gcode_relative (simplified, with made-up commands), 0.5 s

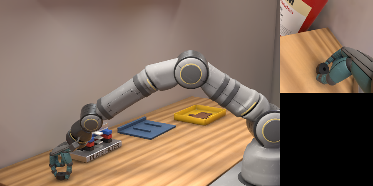R 590 268 815, 0 0 -100, 99 16 0, 16, tips 12 18 104, 12 58 105, 5 36 57. Base. Camera -305 1116 1337, 57 -79 -22, -81 -58 0

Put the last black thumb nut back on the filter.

G91 G1 X8.4 Y-16.7 Z41.9 A-0.1 B0.0 C3.1 S1.2
M100 (middle) 0.1 1.1 -2.9
